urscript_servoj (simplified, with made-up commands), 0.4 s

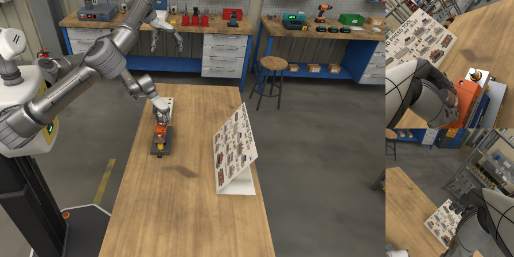R joints 121 22 -68 50 -100 92 -127, 658 130 573, 0 0 -100, 100 0 0, 104, tips 9 -10 133, 25 112 135, 7 113 135, -11 113 131. L joints 64 62 -76 118 59 -45 30, 622 144 147, 0 1 -100, -66 75 0, 24, tips 15 -31 133, 26 -70 135, 7 -72 135, -11 -44 65. Torso joints 832. Base. Camera 495 -1002 1031, 20 75 -63, 97 -23 3
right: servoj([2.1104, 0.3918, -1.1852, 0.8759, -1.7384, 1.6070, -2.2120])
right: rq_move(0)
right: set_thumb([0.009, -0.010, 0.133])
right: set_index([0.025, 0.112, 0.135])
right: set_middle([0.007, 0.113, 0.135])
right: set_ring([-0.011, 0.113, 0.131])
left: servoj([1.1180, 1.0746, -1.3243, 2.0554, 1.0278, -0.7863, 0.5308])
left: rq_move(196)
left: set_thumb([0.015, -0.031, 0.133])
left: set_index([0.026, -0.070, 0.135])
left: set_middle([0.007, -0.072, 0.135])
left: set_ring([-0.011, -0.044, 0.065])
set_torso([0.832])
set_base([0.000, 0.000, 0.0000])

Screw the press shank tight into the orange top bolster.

right: servoj([2.1112, 0.3872, -1.1858, 0.8678, -1.7387, 1.6067, -2.2160])
left: servoj([1.2349, 1.0243, -1.3068, 1.8112, 1.8435, -0.8421, -0.6167])
left: rq_move(233)
left: set_thumb([0.016, -0.047, 0.129])
left: set_index([0.024, -0.062, 0.133])
left: set_middle([0.007, -0.063, 0.132])
left: set_ring([-0.011, -0.045, 0.061])
set_base([0.000, 0.000, 0.0003])
